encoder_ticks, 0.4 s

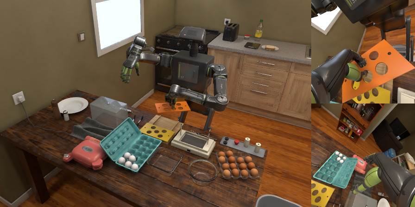R joints 109 27 -65 73 -111 100 -139, 580 -158 1260, 0 0 -100, 100 0 0, 96, tips 15 -12 123, 21 106 124, 4 106 125, -13 107 122, -28 104 102. L joints 75 24 -75 102 113 -84 -63, 328 -3 971, -3 -3 -100, 76 65 -4, 13, tips 14 -34 124, 23 -61 125, 6 -63 125, -10 -43 56, -22 -42 51. Torso joints 423. Base. Camera 1690 672 1910, -73 -44 -52, -52 86 1
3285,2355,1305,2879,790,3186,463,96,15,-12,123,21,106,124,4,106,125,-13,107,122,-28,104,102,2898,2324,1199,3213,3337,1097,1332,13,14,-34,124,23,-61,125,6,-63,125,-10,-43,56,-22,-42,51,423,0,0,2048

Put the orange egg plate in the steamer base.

3285,2355,1305,2879,790,3186,463,96,15,-12,123,21,106,124,4,106,125,-13,107,122,-28,104,102,2881,2434,1220,3291,3292,1185,1474,0,16,-52,118,22,-53,123,5,-54,121,-11,-42,56,-21,-42,51,423,0,0,2048
